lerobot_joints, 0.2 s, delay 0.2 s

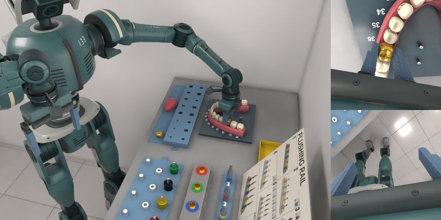R joints 126 54 -100 118 -62 98 -116, 358 -213 370, 0 0 -100, 0 -100 0, 110. L joints 60 64 -75 78 80 -76 21, 473 455 60, 0 0 -100, -13 99 0, 26. Torso joints 500. Base. Camera 982 -467 923, -54 58 -62, 74 67 -3
{"right_j1.pos": 126.3, "right_j2.pos": 54.4, "right_j3.pos": -99.8, "right_j4.pos": 117.8, "right_j5.pos": -62.2, "right_j6.pos": 97.8, "right_j7.pos": -116.5, "right_grip.pos": 100, "left_j1.pos": 60.4, "left_j2.pos": 64.1, "left_j3.pos": -74.7, "left_j4.pos": 77.5, "left_j5.pos": 79.8, "left_j6.pos": -76.2, "left_j7.pos": 20.6, "left_grip.pos": 24, "t1.pos": 499.7, "forward.pos": 0.0, "left.pos": 0.0, "turn_left.pos": 0.0}

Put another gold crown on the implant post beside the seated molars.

{"right_j1.pos": 126.2, "right_j2.pos": 54.4, "right_j3.pos": -99.8, "right_j4.pos": 117.8, "right_j5.pos": -62.2, "right_j6.pos": 97.8, "right_j7.pos": -116.5, "right_grip.pos": 100, "left_j1.pos": 59.8, "left_j2.pos": 63.7, "left_j3.pos": -74.8, "left_j4.pos": 77.0, "left_j5.pos": 79.6, "left_j6.pos": -75.4, "left_j7.pos": 20.5, "left_grip.pos": 0, "t1.pos": 499.7, "forward.pos": 0.0, "left.pos": 0.0, "turn_left.pos": 0.0}
